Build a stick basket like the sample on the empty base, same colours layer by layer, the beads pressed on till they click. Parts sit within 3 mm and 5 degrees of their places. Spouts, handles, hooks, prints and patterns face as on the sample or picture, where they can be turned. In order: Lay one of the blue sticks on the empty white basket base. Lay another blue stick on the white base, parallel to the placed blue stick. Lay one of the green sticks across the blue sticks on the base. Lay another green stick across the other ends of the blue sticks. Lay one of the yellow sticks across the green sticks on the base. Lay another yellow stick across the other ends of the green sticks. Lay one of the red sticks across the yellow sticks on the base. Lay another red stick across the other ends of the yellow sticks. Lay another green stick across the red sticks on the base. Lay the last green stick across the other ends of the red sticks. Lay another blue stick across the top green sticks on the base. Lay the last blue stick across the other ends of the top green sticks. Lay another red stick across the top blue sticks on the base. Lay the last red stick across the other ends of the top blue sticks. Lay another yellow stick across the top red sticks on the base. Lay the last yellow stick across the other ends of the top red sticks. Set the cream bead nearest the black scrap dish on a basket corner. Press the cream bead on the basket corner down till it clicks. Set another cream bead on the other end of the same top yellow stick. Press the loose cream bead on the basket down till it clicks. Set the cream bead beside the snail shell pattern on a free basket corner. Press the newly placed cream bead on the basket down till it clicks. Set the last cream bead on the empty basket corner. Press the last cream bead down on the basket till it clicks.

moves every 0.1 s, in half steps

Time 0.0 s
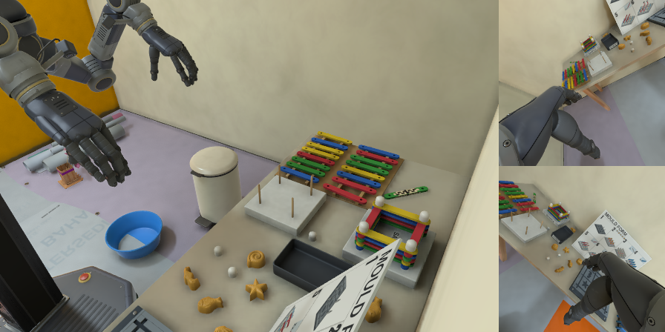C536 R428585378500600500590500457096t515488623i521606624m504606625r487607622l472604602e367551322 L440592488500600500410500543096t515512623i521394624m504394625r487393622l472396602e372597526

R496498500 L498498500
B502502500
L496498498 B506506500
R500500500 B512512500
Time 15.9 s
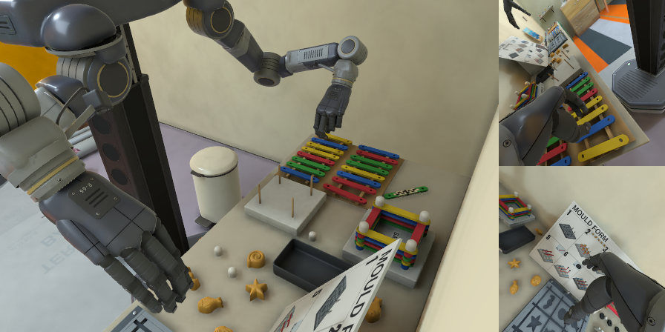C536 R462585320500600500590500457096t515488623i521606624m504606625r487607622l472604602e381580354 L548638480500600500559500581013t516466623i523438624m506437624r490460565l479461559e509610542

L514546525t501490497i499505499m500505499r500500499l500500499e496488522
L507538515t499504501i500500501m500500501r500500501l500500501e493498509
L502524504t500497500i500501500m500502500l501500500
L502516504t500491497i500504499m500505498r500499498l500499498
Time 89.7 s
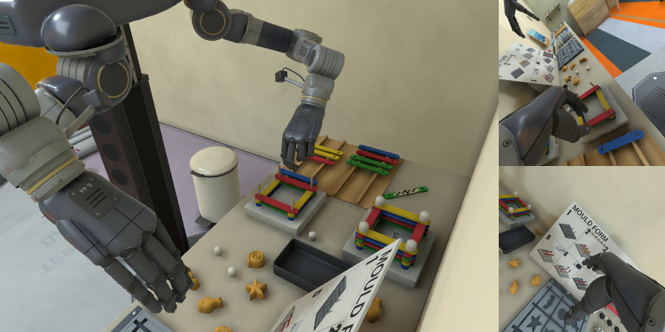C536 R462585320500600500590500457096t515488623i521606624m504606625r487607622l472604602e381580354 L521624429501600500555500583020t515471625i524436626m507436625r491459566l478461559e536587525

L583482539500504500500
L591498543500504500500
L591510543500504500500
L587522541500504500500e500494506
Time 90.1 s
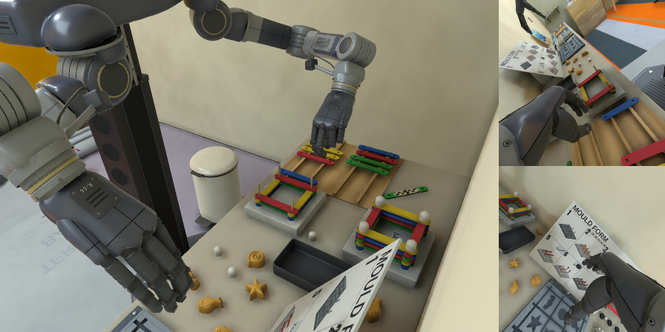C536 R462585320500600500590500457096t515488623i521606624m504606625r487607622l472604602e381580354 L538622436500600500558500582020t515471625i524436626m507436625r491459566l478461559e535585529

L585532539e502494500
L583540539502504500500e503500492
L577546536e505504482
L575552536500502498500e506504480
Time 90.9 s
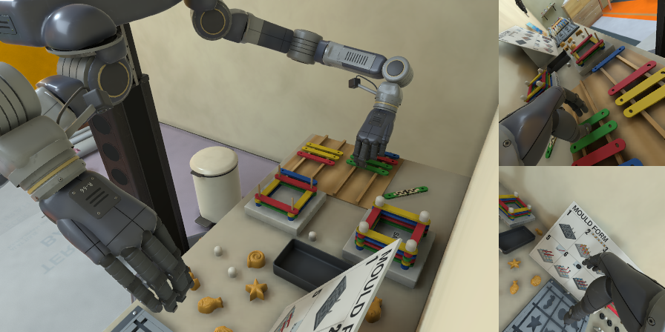C536 R462585320500600500590500457096t515488623i521606624m504606625r487607622l472604602e381580354 L569643449500600500560500580020t515471625i524436626m507436625r491459566l478461559e536588524

L498518500
L496512498
L496508498
L498504500
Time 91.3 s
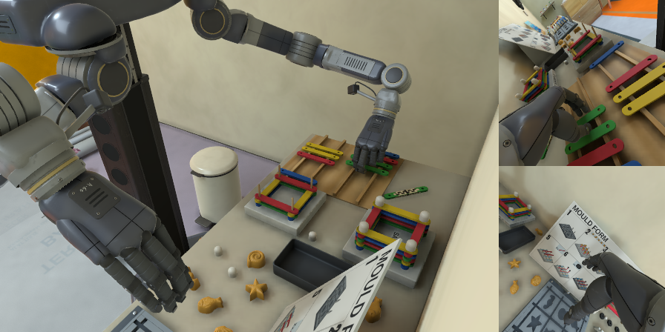C536 R462585320500600500590500457096t515488623i521606624m504606625r487607622l472604602e381580354 L568647449500600500560500580020t515471625i524436626m507436625r491459566l478461559e535589523

hold
hold
L498498502
hold
hold
L498498502
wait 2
Lt500495500i500506500m500505500
Lt500494500
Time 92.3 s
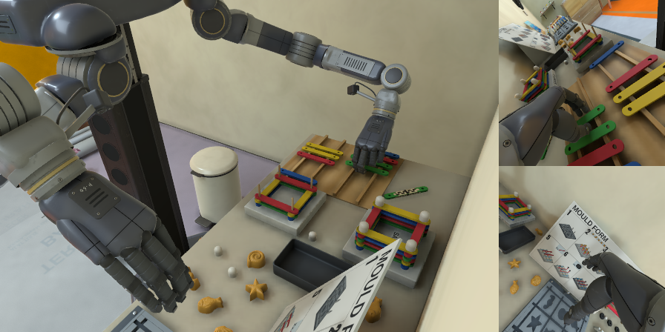C536 R462585320500600500590500457096t515488623i521606624m504606625r487607622l472604602e381580354 L568647449500600500560500580018t515470625i524437626m507437625r491459566l478461559e535589523

Lt500494500i500507500m500505500
Lt500498499i499503499m499501499
L498498502t500497499
L498486500r499500499l501500499
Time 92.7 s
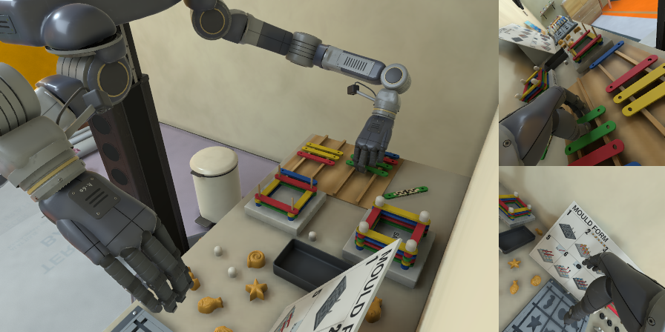C536 R462585320500600500590500457096t515488623i521606624m504606625r487607622l472604602e381580354 L568647449500600500560500580013t514468625i524440626m506440625r491459566l478461559e535589523

L496468500500498500500m500501500
L489450493500490500500t501497499
L477440484500480500500e500484526
L466442473500468500500
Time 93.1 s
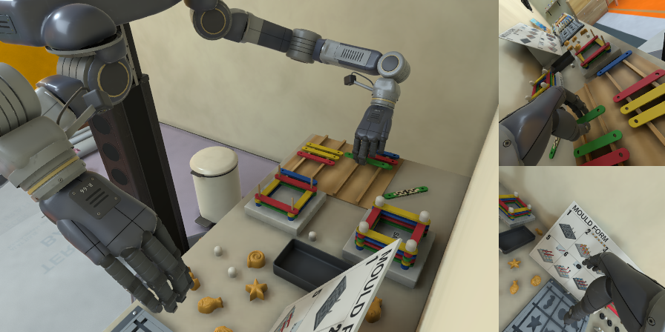C536 R462585320500600500590500457096t515488623i521606624m504606625r487607622l472604602e381580354 L567639447500600500556500583013t514468625i524440626m506439625r490460565l479461558e535587527

L455448464500458500500
L451450460498448500500
L451452460498442500500e492490527
L449454460500438502500e501480518
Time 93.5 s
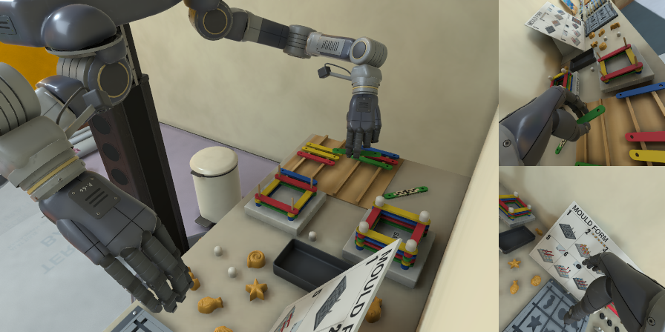C536 R462585320500600500590500457096t515488623i521606624m504606625r487607622l472604602e381580354 L556626438501600500519500598013t514468625i524440626m506440625r490460565l479461558e533585533

L447458458500436502500e508478505
L445470456500434500500e515480487
L443482453498434500500
L442492451498436502500
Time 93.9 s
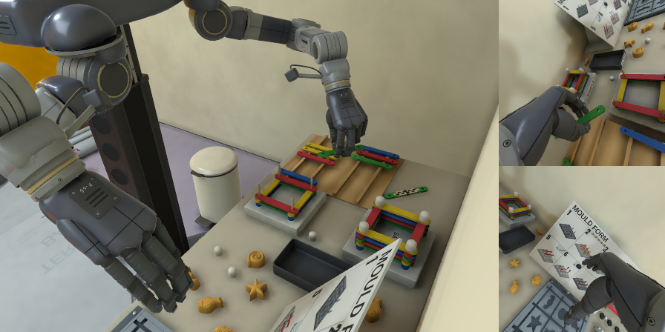C536 R462585320500600500590500457096t515488623i521606624m504606625r487607622l472604602e381580354 L544619429501600501471499596013t514468625i524440626m506440625r490460565l479461558e536581531

L440496449498436502500
L440498449500440500500
L442498449500444500500
L444502451498452500500e507502388
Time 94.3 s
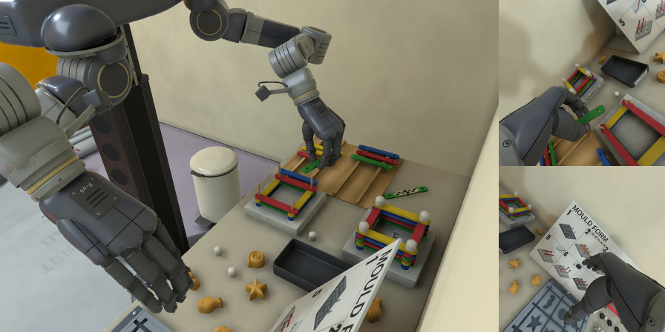C536 R462585320500600500590500457096t515488623i521606624m504606625r487607622l472604602e381580354 L532619419500600501437499577013t514468625i524440626m506440625r490460565l479461558e540583509

L447508456498462500500
L462514471500476500500
L477518484500488500500
L490512495
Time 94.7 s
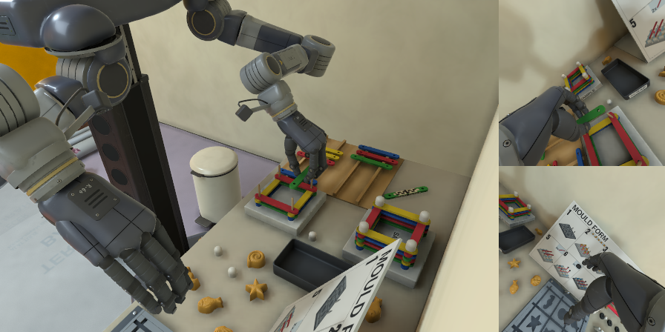C536 R462585320500600500590500457096t515488623i521606624m504606625r487607622l472604602e381580354 L522622410500600500419500559013t514468625i524440626m506440625r490460565l479461558e539585494

hold
hold
hold
L496510502
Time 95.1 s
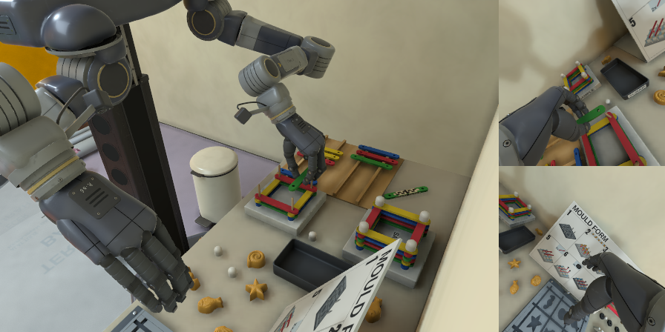C536 R462585320500600500590500457096t515488623i521606624m504606625r487607622l472604602e381580354 L522623410500600500419500559013t514468625i524440626m506440625r490460565l479461558e539585493

L494520502
L492524503
L494522504
L498518502
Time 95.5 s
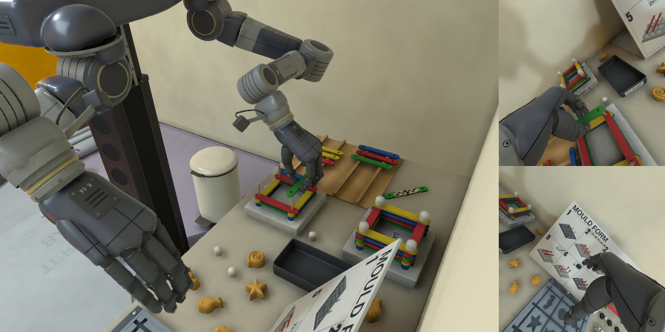C536 R462585320500600500590500457096t515488623i521606624m504606625r487607622l472604602e381580354 L520627410500600500419500559013t514468625i524440626m506440625r490460565l479461558e537588494

L504514500500498500500e500500500
L504510500
L500506500
L498504502
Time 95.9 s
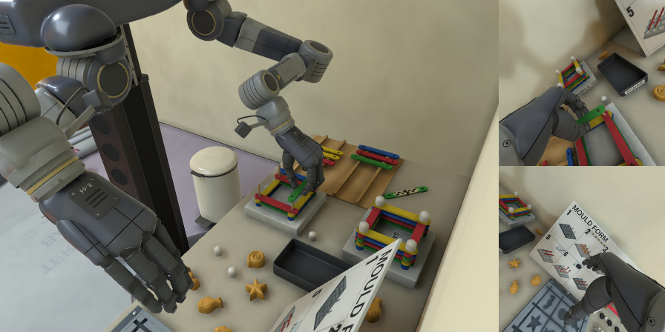C536 R462585320500600500590500457096t515488623i521606624m504606625r487607622l472604602e381580354 L521630409500600500419500558013t514468625i524440626m506440625r490460565l479461558e537588494

L498504504
hold
hold
hold
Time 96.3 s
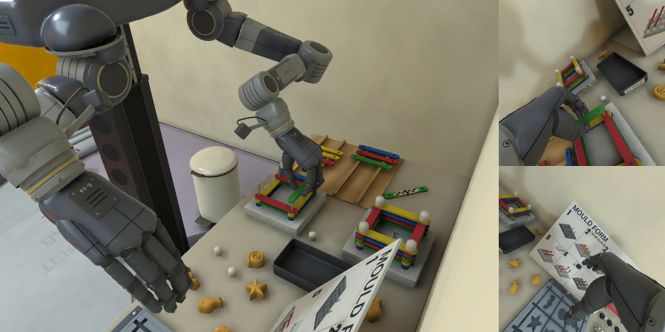C536 R462585320500600500590500457096t515488623i521606624m504606625r487607622l472604602e381580354 L521631409500600500419500558013t514468625i524440626m506440625r490460565l479461558e537588494

L498514502
L498528502
L500532502
L500526504
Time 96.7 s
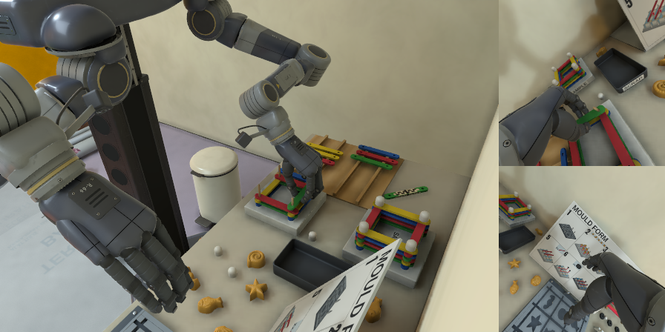C536 R462585320500600500590500457096t515488623i521606624m504606625r487607622l472604602e381580354 L521636409500600500419500559013t514468625i524440626m506440625r490460565l479461558e536591495

L500516504
L500504502
hold
hold
Lt500498500i500501500
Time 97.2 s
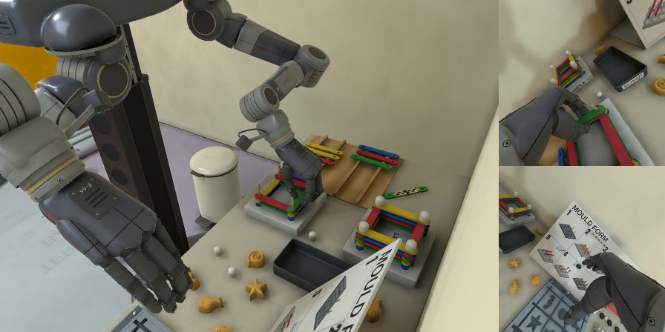C536 R462585320500600500590500457096t515488623i521606624m504606625r487607622l472604602e381580354 L521638409500600500419500559013t514468625i524440626m506440625r490460565l479461558e536592495

Lt500501500i500501500m500501500
Lt500502500i500498500m500498500
Lt500503500i500497500m500497500
Li500497500m500497500
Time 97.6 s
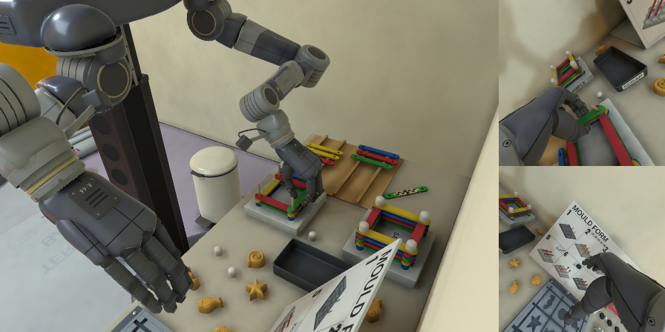C536 R462585320500600500590500457096t515488623i521606624m504606625r487607622l472604602e381580354 L521638409500600500419500558017t514470625i524438626m506438625r490460565l479461558e536592495

Lt500501500i500497500m500498500
Lt501499500r500500501l500500501
hold
L498492502
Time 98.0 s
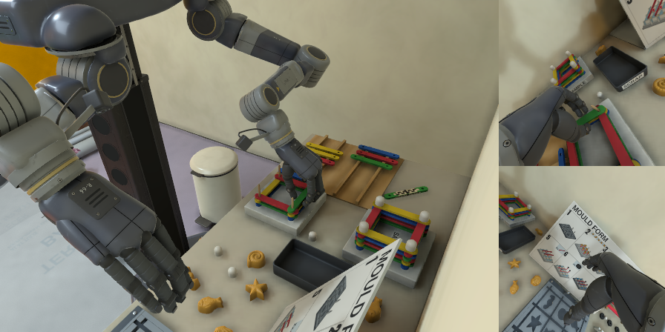C536 R462585320500600500590500457096t515488623i521606624m504606625r487607622l472604602e381580354 L521638409500600500419500558019t515470625i524436626m506436625r490460566l479461559e536592495

L498478502i500501500e506486496
L500460502500502500500e510478495
L500442504500504500500e512472495
L509438513500512500500e515470513
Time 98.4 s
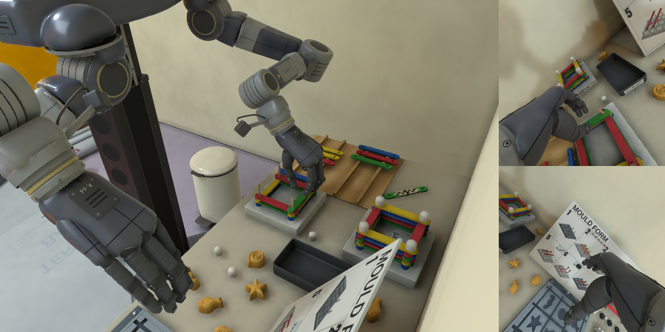C536 R462585320500600500590500457096t515488623i521606624m504606625r487607622l472604602e381580354 L521628410500600500421500561019t515470625i524437626m506436625r490460566l479461559e537588494

L524444526500524500500e518470548
L539462539500536500500e514478583
L550484548500546500500e504484607
L556498553500552500500e493486614
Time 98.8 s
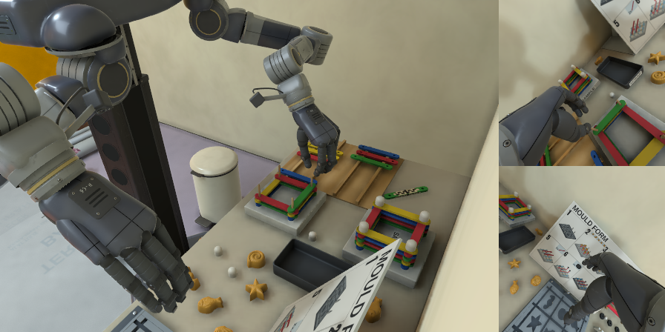C536 R462585320500600500590500457096t515488623i521606624m504606625r487607622l472604602e381580354 L531622418500600501442500581019t515470625i524437626m506436625r490460566l479461559e540582511

L556502555500558500500e485484609
L554502552500562500500
L550502550500562500500e484474571
L550504550500562500500e486480551
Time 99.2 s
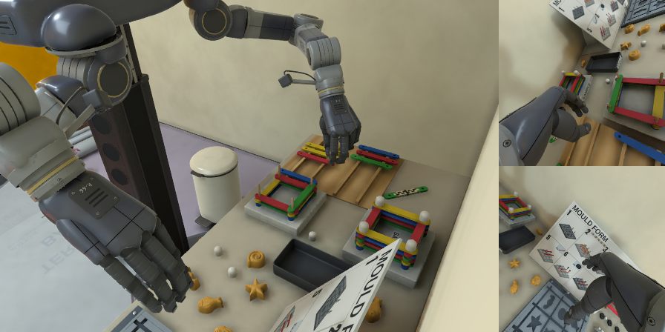C536 R462585320500600500590500457096t515488623i521606624m504606625r487607622l472604602e381580354 L543622429500600501483499599019t515470625i524437626m506436625r490460566l479461559e537578531

L552510550500562500500e488498529
L550516548498564500500e491514509
L548522548498562500500
L548526548500560500500
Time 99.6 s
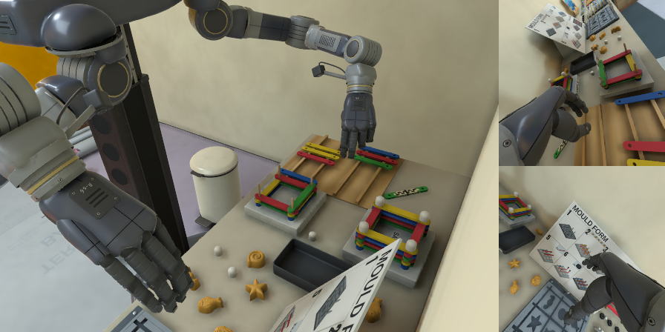C536 R462585320500600500590500457096t515488623i521606624m504606625r487607622l472604602e381580354 L555626439500600500529500596019t515470625i524437626m506436625r490460566l479461559e535579535

L550526548500556500500
L550528548500548500500
L548528550500536500500
L548530548500526498500e510494479
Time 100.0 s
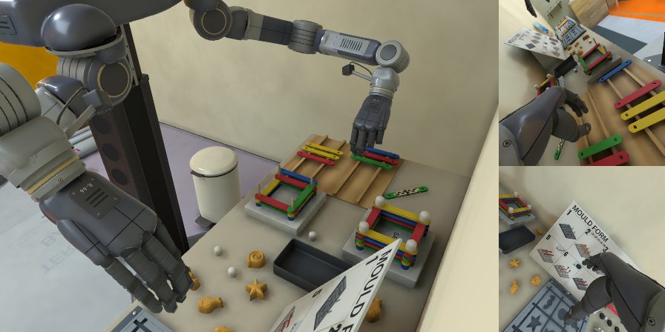C536 R462585320500600500590500457096t515488623i521606624m504606625r487607622l472604602e381580354 L566633449499600499558501582019t515470625i524437626m506436625r490460566l479461559e537581529

L545538544e507498485
L535544535e503508486
L519544520
L507536509
